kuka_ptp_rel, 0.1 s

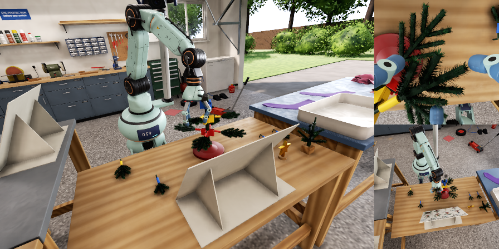R joints -20 15 102 -13 53 149, 442 126 235, 6 -11 -99, -52 -85 6, 79, tips 0 -48 146, 41 24 146, -41 24 146. Torso joints 212. Base. Camera 1039 -180 537, -82 38 -43, 45 89 -8

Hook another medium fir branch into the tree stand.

PTP_REL {A1 0.35, A2 0.51, A3 0.15, A4 0.59, A5 -0.60, A6 -0.60}
GRIP(64.2)
